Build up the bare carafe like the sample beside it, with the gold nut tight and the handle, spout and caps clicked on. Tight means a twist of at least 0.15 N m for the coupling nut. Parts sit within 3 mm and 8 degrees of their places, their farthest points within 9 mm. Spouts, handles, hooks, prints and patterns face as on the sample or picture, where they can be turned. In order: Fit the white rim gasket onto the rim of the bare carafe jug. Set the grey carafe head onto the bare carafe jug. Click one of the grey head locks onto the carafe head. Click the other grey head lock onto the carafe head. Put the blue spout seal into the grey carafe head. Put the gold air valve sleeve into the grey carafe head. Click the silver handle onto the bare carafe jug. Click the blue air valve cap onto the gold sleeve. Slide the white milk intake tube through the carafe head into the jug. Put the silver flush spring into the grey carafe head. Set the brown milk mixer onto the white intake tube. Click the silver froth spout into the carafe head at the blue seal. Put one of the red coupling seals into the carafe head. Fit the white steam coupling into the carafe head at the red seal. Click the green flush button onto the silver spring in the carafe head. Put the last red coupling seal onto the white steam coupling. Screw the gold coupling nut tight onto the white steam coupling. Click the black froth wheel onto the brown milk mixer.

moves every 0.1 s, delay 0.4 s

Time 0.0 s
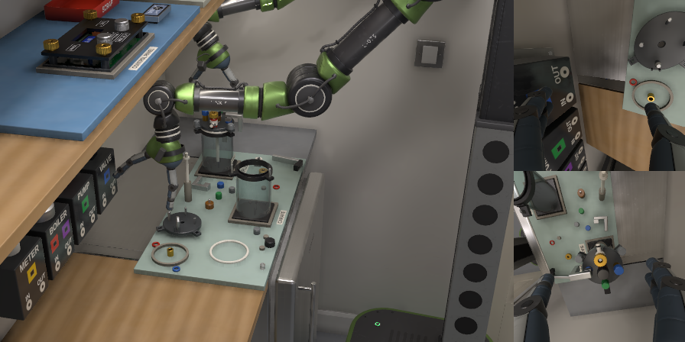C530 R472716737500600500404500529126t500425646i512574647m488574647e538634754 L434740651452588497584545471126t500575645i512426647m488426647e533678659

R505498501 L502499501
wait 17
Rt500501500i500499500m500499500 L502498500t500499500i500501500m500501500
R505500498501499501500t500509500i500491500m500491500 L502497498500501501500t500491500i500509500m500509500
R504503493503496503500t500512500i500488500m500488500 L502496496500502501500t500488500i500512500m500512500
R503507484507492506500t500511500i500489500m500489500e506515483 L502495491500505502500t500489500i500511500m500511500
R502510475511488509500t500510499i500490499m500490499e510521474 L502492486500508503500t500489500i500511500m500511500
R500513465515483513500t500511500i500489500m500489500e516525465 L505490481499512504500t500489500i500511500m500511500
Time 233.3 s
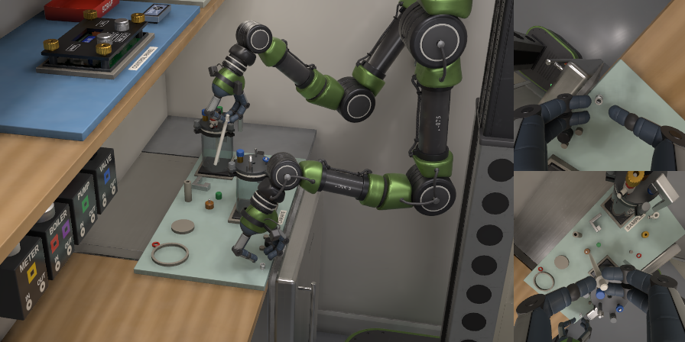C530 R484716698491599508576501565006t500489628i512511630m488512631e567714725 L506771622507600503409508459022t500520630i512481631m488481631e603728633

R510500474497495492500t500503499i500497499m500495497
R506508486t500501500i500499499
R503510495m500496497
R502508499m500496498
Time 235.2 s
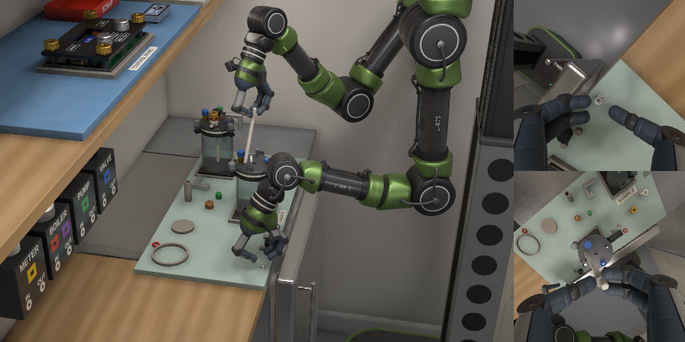C530 R500706683508599508566489574007t500488629i512511630m488512631e563709717 L505771622507600503409508459022t500520630i512481631m488481631e603728633

R502508502i500499500
R502510501m500496498
R501499501t500501500
hold
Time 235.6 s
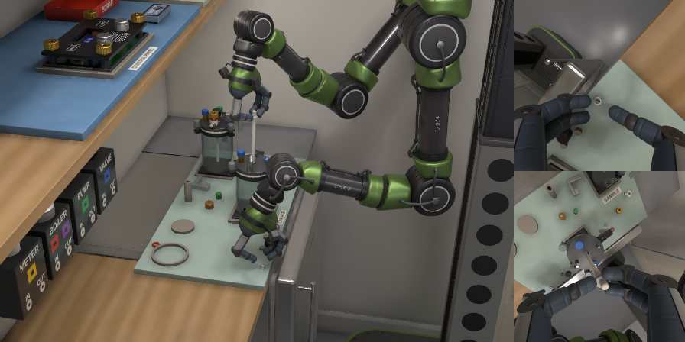C530 R500707683520596519563472572007t500488629i512511630m488512631e559705713 L505772622507600503409508459022t500520630i512481631m488481631e603728633

Rt500502499i500498501m500496500
Ri500498500
hold
hold
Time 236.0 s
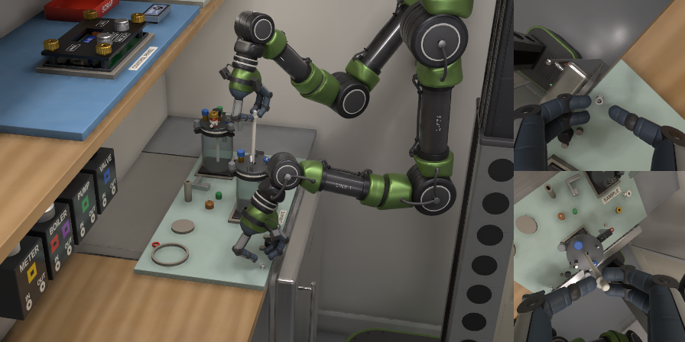C530 R500708683520596519563472572007t500488628i512512629m488513630e559705713 L506771622507600503409508459022t500520630i512481631m488481631e603728633

R502498501
R501496500m500496498
R500495500
hold
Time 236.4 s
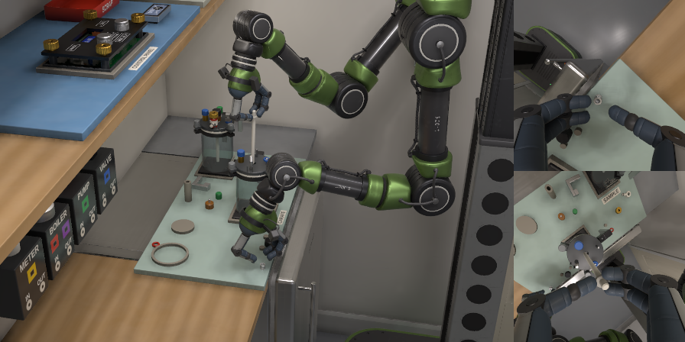C530 R500707683521596519563472572007t500488629i512511630m488512631e559705713 L505771622507600503409508459022t500520630i512481631m488481631e603728633

R501497501
hold
R501498501
hold
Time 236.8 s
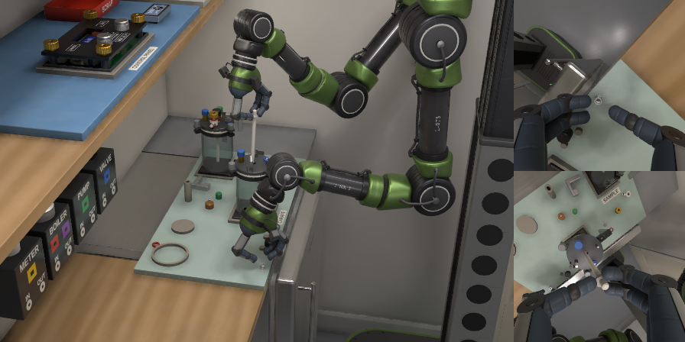C530 R500707683521596519563472572007t500488629i512511630m488512631e559704713 L505771622507600503409508459022t500520630i512481631m488481631e603728633

hold
hold
hold
hold
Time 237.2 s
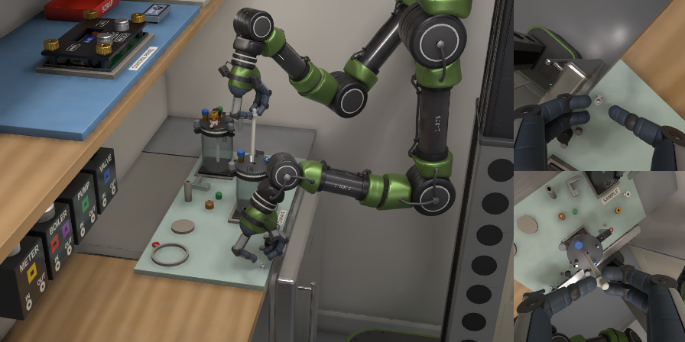C530 R500706683521596519563472572007t500488629i512511630m488512631e559704713 L505771622507600503409508459022t500520630i512481631m488481631e603728633

hold
R502502501500501499500
R502504500501501498500
R502506501
R502506501501500499500
R503506501
R503506501t500502500i500498499m500496497
R503507501
